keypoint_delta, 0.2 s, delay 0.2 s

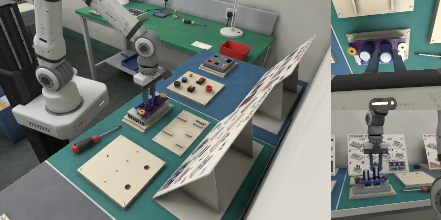R -48 562 728, 0 100 1, -60 0 -80, 29. Camera 671, 2 65 76, 100 -3 0

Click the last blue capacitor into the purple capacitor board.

R500511500495501492507500508
